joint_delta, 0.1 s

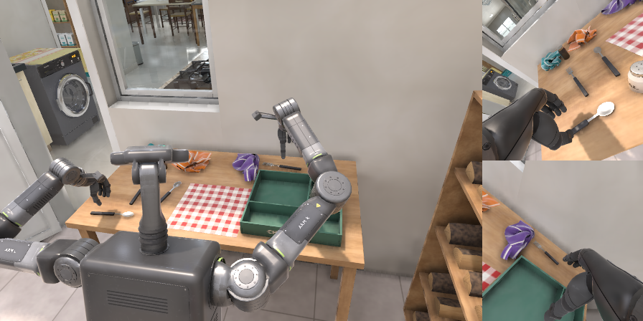R joints 126 37 -78 69 75 -85 31, 701 -248 971, 0 0 -100, 100 0 0, 96, tips 15 -12 123, 21 106 124, 4 106 125, -13 107 122, -28 104 102. L joints 3 85 36 119 79 -78 29, 477 422 840, 0 0 -100, -100 -3 0, 36, tips 15 -21 124, 21 -72 126, 4 -72 125, -12 -73 122, -28 -75 109. Torso joints 94. Base. Camera -382 -347 1605, 82 21 -53, 20 -98 -6

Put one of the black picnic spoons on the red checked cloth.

Rt500500500i500500500m500500500r500500500l500500500 L492492490508483509510496t500499500i500501500m500501500r500501500l500501500
